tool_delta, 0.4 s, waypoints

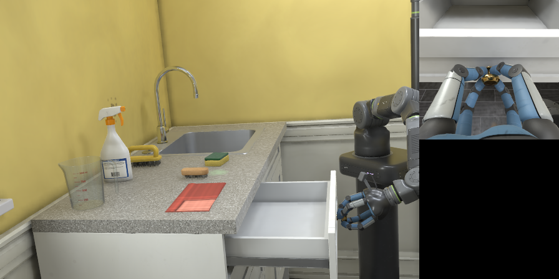R 362 598 1474, -87 43 22, 47 64 61, 23, tips 0 -15 145, 15 -2 144, 1 23 145, -19 0 144. Camera 1393, -2 20 98, 100 9 0

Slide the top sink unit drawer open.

R499501492501501500497t500499500i500500500m500500500r500500500
